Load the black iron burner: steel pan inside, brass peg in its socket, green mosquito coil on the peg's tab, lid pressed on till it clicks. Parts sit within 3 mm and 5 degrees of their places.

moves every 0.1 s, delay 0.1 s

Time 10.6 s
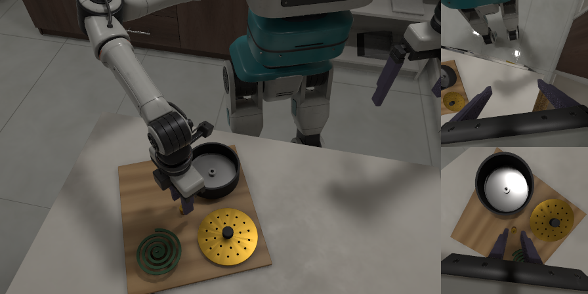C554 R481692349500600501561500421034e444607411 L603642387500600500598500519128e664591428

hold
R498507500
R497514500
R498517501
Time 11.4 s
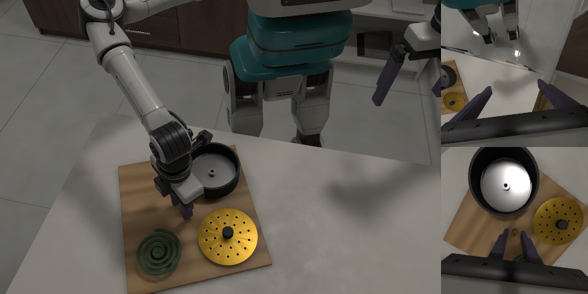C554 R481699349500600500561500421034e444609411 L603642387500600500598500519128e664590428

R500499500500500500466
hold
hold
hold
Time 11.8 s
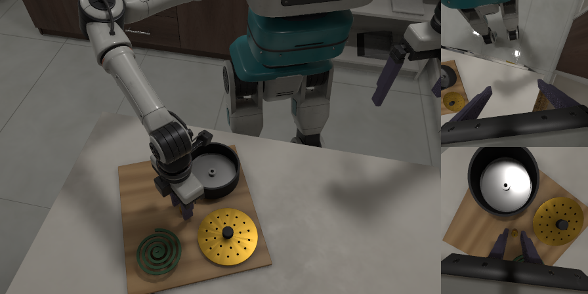C554 R481699349500600500561500421034e444609411 L603642387500600500598500519128e664590428

hold
hold
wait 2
R500493500
R500483500
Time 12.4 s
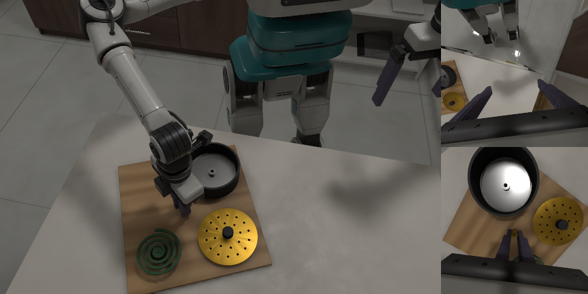C554 R481699349500600500561500421017e444609411 L603642387500600500598500519128e664590428

R502472502
R504465506
R512469517500500500500
R520478529
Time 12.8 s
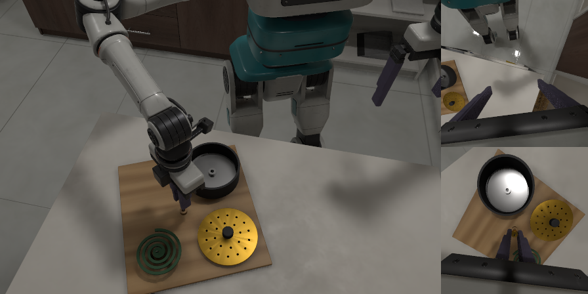C554 R482688350500600500561500421017e443606413 L603642387500600500598500519128e664590428

R526489538
R528498542
R527509538e496498506
R523518532
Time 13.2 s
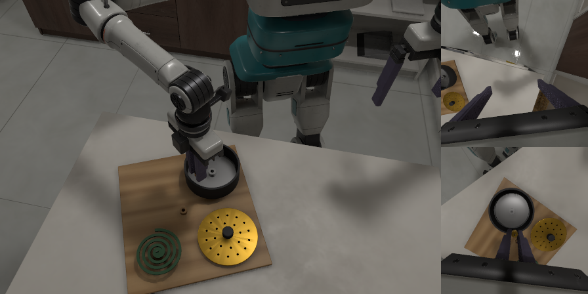C554 R492682366499600499561499421017e438605418 L603642387500600500598500519128e664590428

R514520519
R505519508
R501512501
R499506500
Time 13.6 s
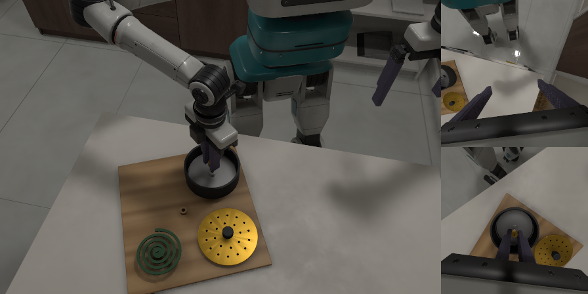C554 R498690375500600500561500421017e439606418 L603642387500600500598500519128e664591428

hold
R500501500
hold
hold
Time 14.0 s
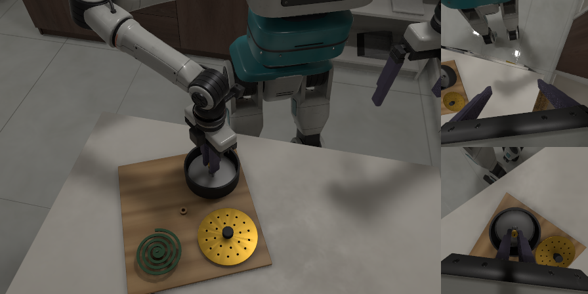C554 R498692375500600500561500421017e439606418 L603642387500600500598500519128e664591428

R501505500
R501510500
R500511499
R500510499500500500517
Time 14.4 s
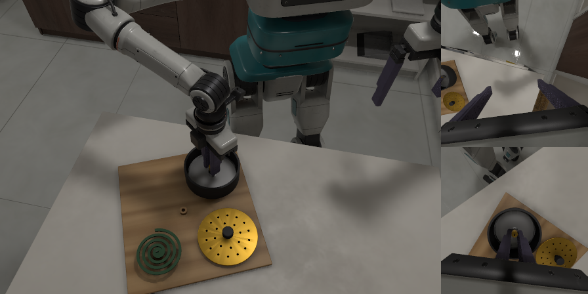C554 R498694375500600500561500421017e439607417 L603642387500600500598500519128e664591428

R500506500
hold
hold
hold
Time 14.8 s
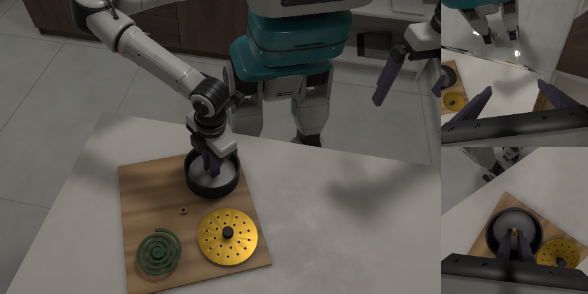C554 R498697375500600500561500421020e439608417 L603642387500600500598500519128e664591428

hold
hold
hold
R500493500
R500484500
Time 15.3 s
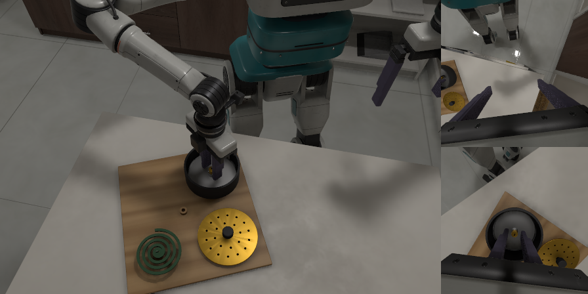C554 R498696375500600500561500421034e439608417 L603642387500600500598500519128e664591428

R500476500
R499473498500500500540
R494477489500500500540
R488485477500500500540
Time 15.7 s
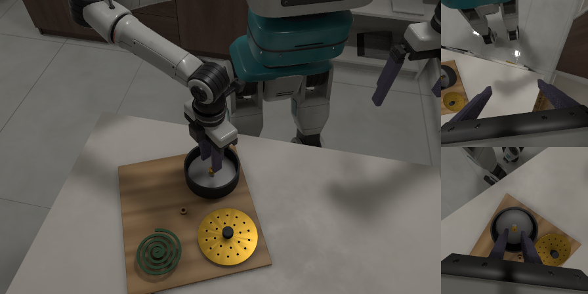C554 R497686374500600500561500421034e438606419 L603642387500600500598500519128e664591428

R482493466500500500540
R477498458500500500540e510494488
R475500455500500500539e512494486
R475500455e514499483
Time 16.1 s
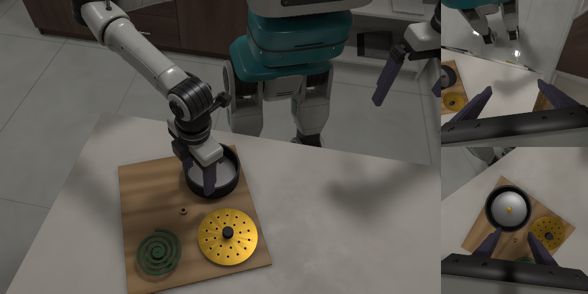C554 R489683358501600500561500421074e441604416 L603642387500600500598500519128e664591428

R476501455
R475500454
R475500454
R476502455
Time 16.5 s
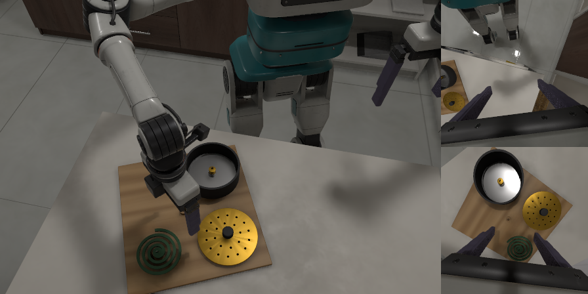C554 R479683338501600501561500421109e448604407 L603642387500600500598500519128e664590428

R478511459
R482519466
R489521480
R496518492
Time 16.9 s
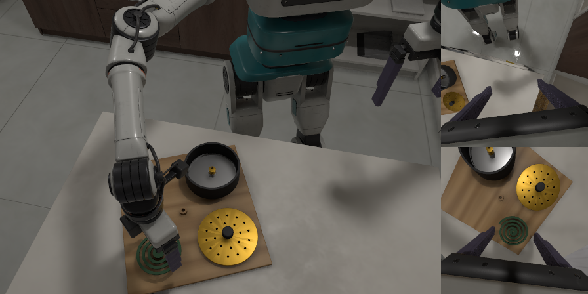C554 R471688322501600501561500421109e462610397 L603642386500600500598500519128e664590428

R499511497
hold
hold
hold
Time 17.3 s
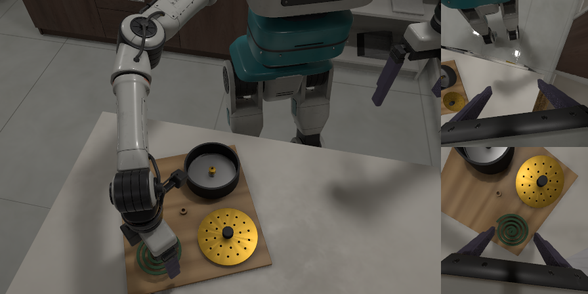C554 R470692321501600500561500421109e465613395 L603642387500600500598500519128e664590428

R498506502
R496512503
R496515502
R499515501
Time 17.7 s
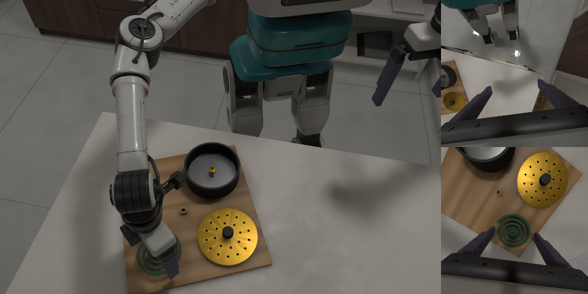C554 R469695322500600500561500421109e464614395 L603642387500600500598500519128e664591428

R501509500
R500503500
hold
R500500500500500500481
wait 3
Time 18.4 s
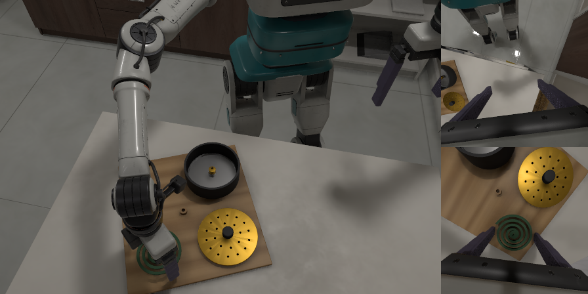C554 R469699322500600500561500421109e464616395 L603642387500600500598500519128e664591428

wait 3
R500500500500500500494
hold
hold
R500492500
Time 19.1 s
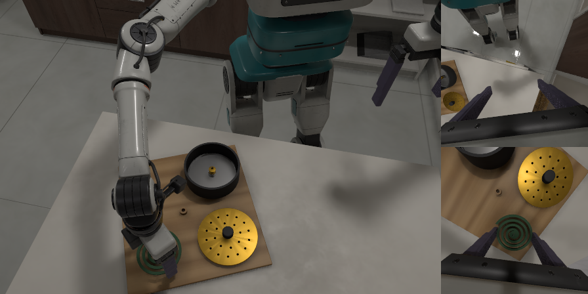C554 R469699322500600500561500421094e464616395 L603642387500600500598500519128e664591428

R500482501
R502468505
R506458510
R512458521e480471516
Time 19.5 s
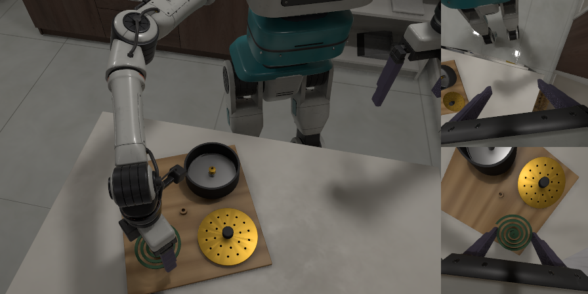C554 R470688323500600499561499421094e462612397 L603642387500600500598500519128e664591428

R518466531e475476522
R523478540501500500500e473486525
R526489545e475492525
R527497546
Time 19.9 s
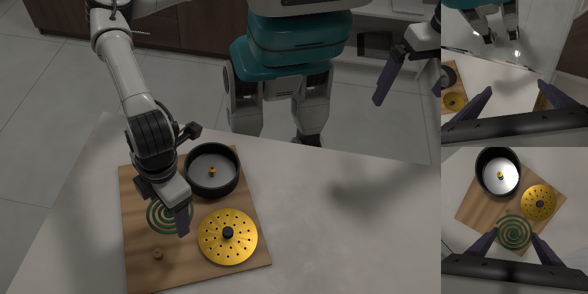C554 R478675337499600499561499421094e451602406 L603642387500600500598500519128e664590428

R528500547
R528501547
R527501547
R527501545
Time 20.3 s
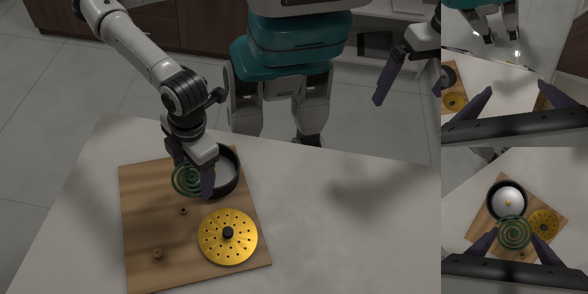C554 R489675358499600499561499421094e442601415 L603642387500600500598500519128e664591428

R525501542
R518505530e496500505
R510510516e499500501
R504510506e501500499
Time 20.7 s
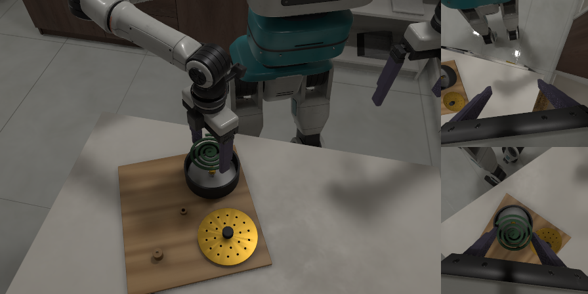C554 R498676374500600499561499421094e438602419 L603642387500600500598500519128e664590428

R501508502
R501504500
R500502500
hold
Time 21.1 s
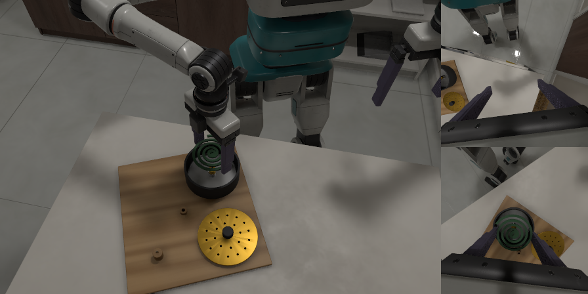C554 R499679374500600500561500421094e439602419 L603642387500600500598500519128e664591428

hold
hold
R500507500
R500515500
R501523500
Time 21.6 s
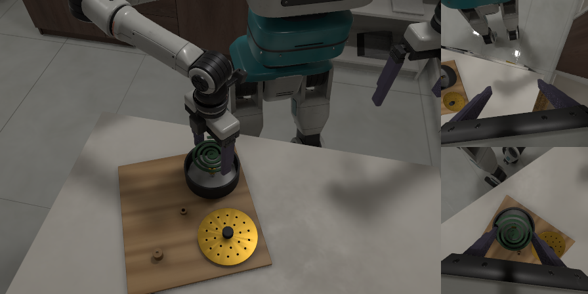C554 R498681374500600500561500421094e439603419 L603642387500600500598500519128e664591428

R500528499
R500524500
R500517500
R500510500
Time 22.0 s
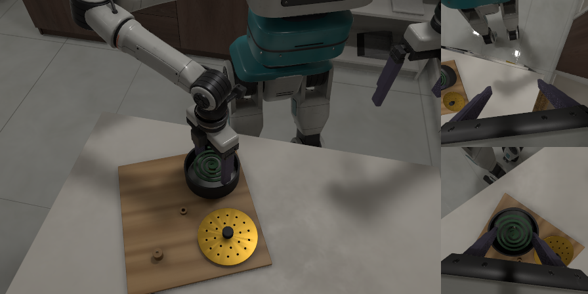C554 R499692374500600500561500421094e439606417 L603642387500600500598500519128e664591428

R500506500
R500503500
hold
hold
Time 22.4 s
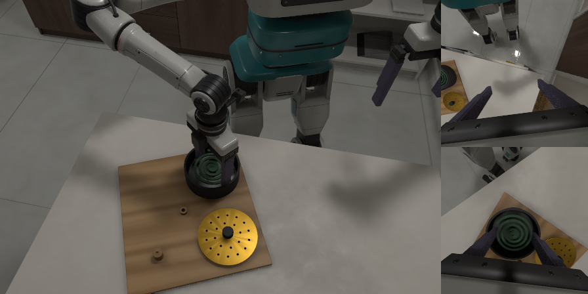C554 R499694374500600500561500421094e440607417 L603642387500600500598500519128e664591428

hold
R500503500
R500506500500500500510
R500505500500500500504
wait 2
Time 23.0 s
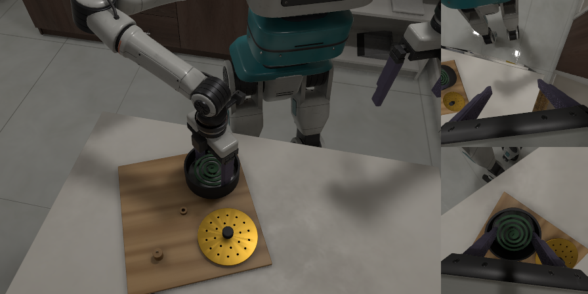C554 R499696374500600500561500421094e440607416 L603642387500600500598500519128e664591428

hold
hold
hold
R500491500
R500482500
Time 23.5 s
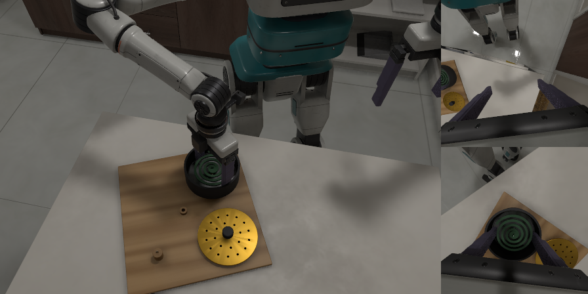C554 R499696374500600500561500421098e440607416 L603642387500600500598500519128e664591428

R500474500
R501470498500500500460e500488503
R504476485500500500460
R507485470500500500460
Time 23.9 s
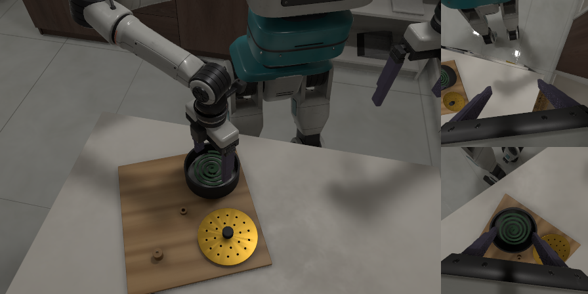C554 R499686374500600500561500421098e439604418 L603642387500600500598500519128e664591428

R509494457500500500460
R511499449500500500471
R512500446
R512502446e538498469
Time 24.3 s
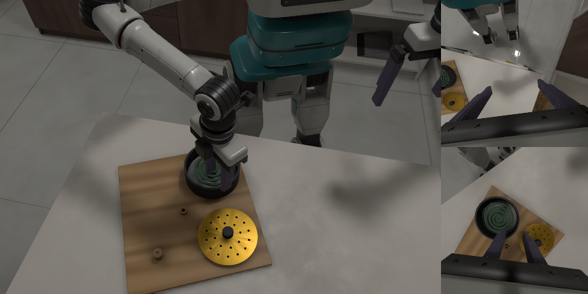C554 R503682357500600500561500421044e449601408 L603642387500600500598500519128e664591428

R510511451e537505472
R508521459e533513476
R505525475
R502521490
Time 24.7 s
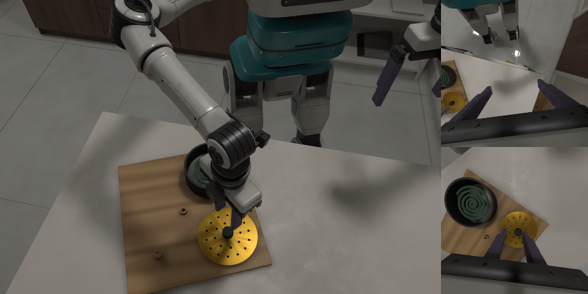C554 R508686336500600501561501421044e465604396 L603642387500600500598500519128e664591428

R500512498
R499504499
hold
hold
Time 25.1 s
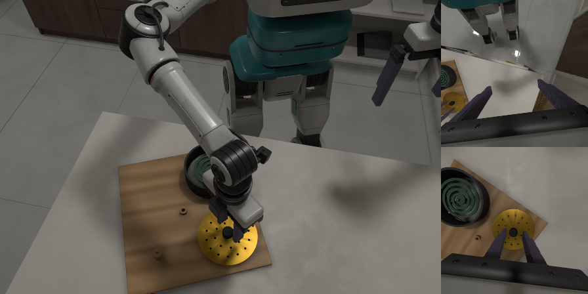C554 R508692333500600500561500421044e467607394 L603642387500600500598500519128e664590428

R498507500
R496515500
R497519500
R499518500
